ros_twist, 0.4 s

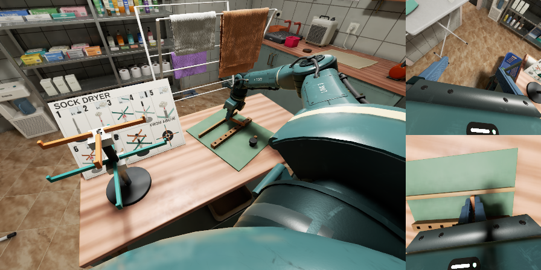R 482 -607 51, 23 2 -97, 13 -99 1, 8. L 375 444 327, 76 14 -63, 18 -98 0, 110. Base. Head -43 44. Camera 90 -57 554, 53 -50 -69, -69 -73 0

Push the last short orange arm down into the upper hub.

right_twist: {linear: {x: 0.013, y: 0.058, z: 0.072}, angular: {x: 0.01, y: 0.01, z: 0.50}}
right_gripper: {position: 0.000}
left_twist: {linear: {x: 0.000, y: 0.000, z: 0.000}, angular: {x: 0.00, y: 0.00, z: 0.00}}
left_gripper: {position: 0.110}
cmd_vel: {linear: {x: 0.000, y: 0.000}, angular: {z: 0.000}}
head: {pan: 0.00, tilt: 0.00}
